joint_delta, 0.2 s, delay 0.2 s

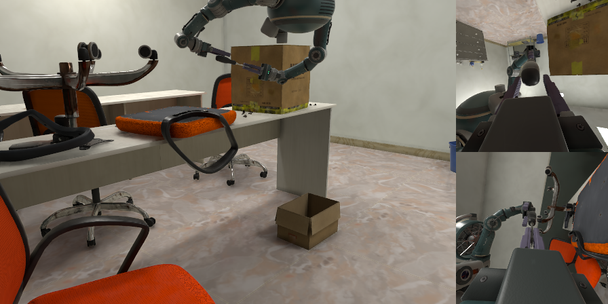R joints 2 8 -23 66 130 -68 -36, 289 50 1035, 24 93 27, 7 26 -96, 5. L joints 89 9 144 57 -100 -116 19, 319 159 1092, -25 -93 -28, 97 -26 0, 48. Torso joints 705. Camera -1031 1351 1075, 72 -64 -25, -67 -74 -1

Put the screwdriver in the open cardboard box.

R483542481529465519534495 L519515502505481500502500
